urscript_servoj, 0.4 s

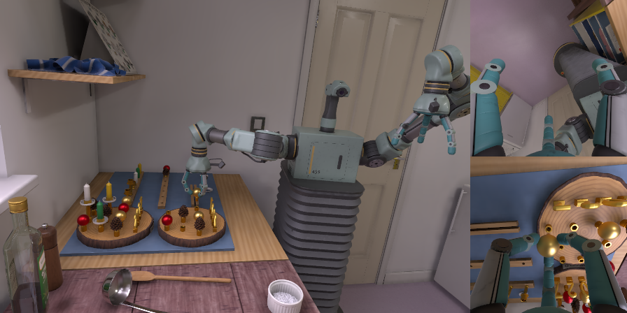R joints 103 9 84 121 44 105 40, 235 -536 121, 0 0 -100, 92 -39 0, 32, tips 0 -25 146, 20 12 146, -21 12 146. L joints 142 29 -103 82 -100 139 -88, 421 166 418, 0 0 -100, 0 -100 0, 142, tips 0 82 147, 71 -41 147, -71 -41 147. Torso joints 343. Base. Camera 1285 -412 568, -96 1 -27, -1 100 8
servoj([1.7893, 0.1587, 1.4696, 2.1077, 0.7747, 1.8382, 0.6905]) # right
rq_move(197) # right
set_thumb([0.000, -0.025, 0.146]) # right
set_index([0.020, 0.012, 0.146]) # right
set_middle([-0.021, 0.012, 0.146]) # right
servoj([2.4792, 0.4976, -1.8027, 1.4289, -1.7440, 2.4334, -1.5387]) # left
rq_move(0) # left
set_thumb([0.000, 0.082, 0.147]) # left
set_index([0.071, -0.041, 0.147]) # left
set_middle([-0.071, -0.041, 0.147]) # left
set_torso([0.343])
set_base([0.000, 0.000, 0.0000])

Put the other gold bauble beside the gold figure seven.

servoj([1.7231, 0.1586, 1.5125, 2.1348, 0.8613, 1.8327, 0.6703]) # right
rq_move(225) # right
set_thumb([0.000, -0.011, 0.141]) # right
set_index([0.003, 0.001, 0.137]) # right
set_middle([-0.006, 0.003, 0.139]) # right
set_base([0.000, 0.000, -0.0001])
